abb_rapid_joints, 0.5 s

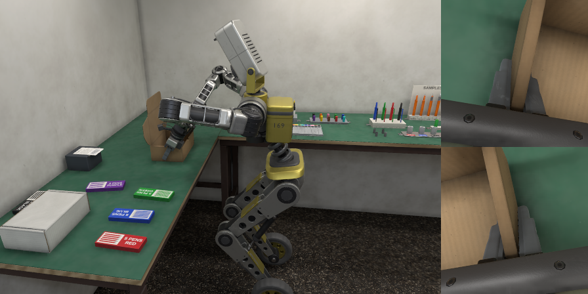R joints 110 44 -125 123 -124 61 -88, 458 -170 785, 51 0 -86, -1 -100 -1, 10. L joints 106 21 -118 114 -118 67 -77, 458 55 785, 51 1 -86, 2 -100 0, 9. Torso joints 268. Base. Camera -62 1448 1432, 16 -91 -38, -99 -17 -3
T_ROB_R: MoveAbsJ [109.6,43.8,-125.3,123.3,-124.0,60.7,-88.2], vmax, fine, tool0;
T_ROB_R: g_MoveTo 10.0;
T_ROB_L: MoveAbsJ [105.8,20.9,-118.4,113.8,-117.9,66.8,-76.7], vmax, fine, tool0;
T_ROB_L: g_MoveTo 9.0;
Set_torso [267.7];
Set_base [0.0,0.0,0.0];

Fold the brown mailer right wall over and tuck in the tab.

T_ROB_R: MoveAbsJ [108.6,43.5,-125.8,123.3,-126.4,60.6,-86.7], vmax, fine, tool0;
T_ROB_R: g_MoveTo 0.0;
T_ROB_L: MoveAbsJ [106.1,20.9,-118.3,113.9,-117.9,66.9,-76.9], vmax, fine, tool0;
T_ROB_L: g_MoveTo 40.0;
Set_torso [266.1];
